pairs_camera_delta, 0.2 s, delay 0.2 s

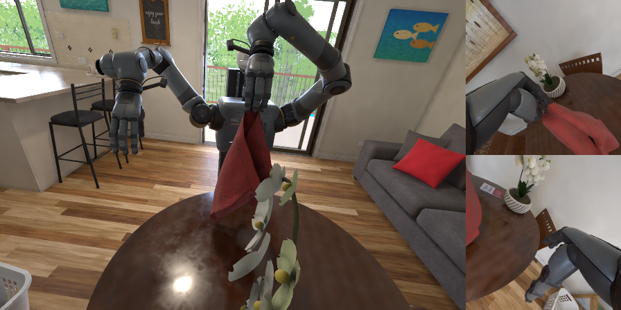R -281 -41 607, -8 89 45, 12 46 -88, 96, tips 17 -13 122, 29 106 124, 6 107 125, -18 107 121. L 47 -128 547, -9 94 33, 1 -33 94, 0, tips 16 -47 120, 24 -57 125, 6 -56 124, -13 -51 121. Camera 1327, 9 -89 -45

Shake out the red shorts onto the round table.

R: position x=+0 y=+0 z=+0 | L: position x=+36 y=-54 z=-21 rotation rx=-3.3 ry=-3.8 rz=-2.6 thumb thumb_x=+5 thumb_y=-22 thumb_z=-12 index index_x=-2 index_y=+20 index_z=-9 middle middle_x=+0 middle_y=+8 middle_z=-4 ring ring_x=+0 ring_y=+0 ring_z=+0
